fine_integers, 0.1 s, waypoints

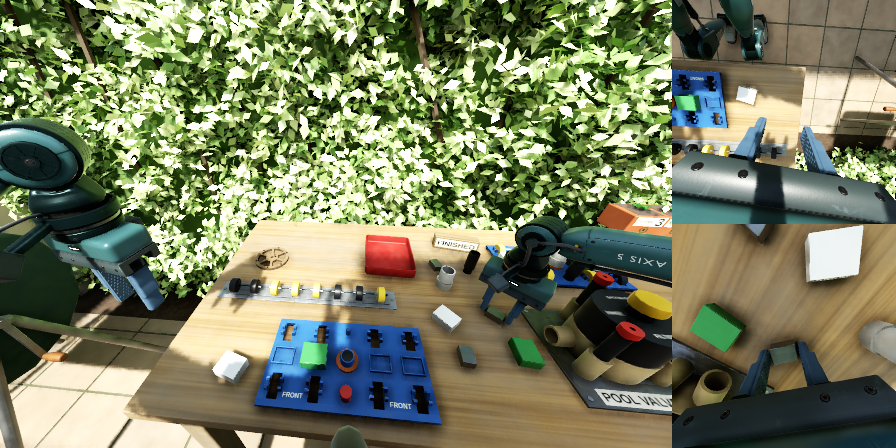R 460 -346 23, 0 0 -100, 72 70 0, 39. L 331 310 193, -1 0 -100, 21 98 0, 49. Base. Camera 119 4 461, 85 4 -53, 5 -100 0
46043,-34617,2317,12179,28937,-30,3915,33105,31008,19278,-3308,-31164,-32,4862,0,0,0

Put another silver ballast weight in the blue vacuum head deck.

46043,-34616,2767,12175,28935,-25,0,33106,31009,19279,-3372,-31117,29,4861,2,3,-1
